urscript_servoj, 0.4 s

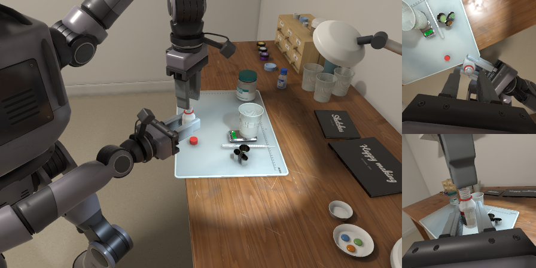R joints 55 -14 -81 74 -148 5 21, 358 332 149, 14 99 1, 99 -14 -1, 29. L joints -16 127 25 116 -56 79 45, 359 329 214, 0 0 -100, 15 -99 0, 36. Torso joints 272. Camera 791 -167 606, -50 63 -60, 78 62 0
servoj([0.9514, -0.2514, -1.4212, 1.2920, -2.5899, 0.0933, 0.3679]) # right
rq_move(177) # right
servoj([-0.2815, 2.2247, 0.4326, 2.0216, -0.9690, 1.3794, 0.7811]) # left
rq_move(157) # left
set_torso([0.272])

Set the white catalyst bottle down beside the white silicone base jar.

rq_move(253) # right
servoj([-0.3072, 2.2142, 0.4096, 2.0525, -1.0060, 1.3310, 0.7990]) # left
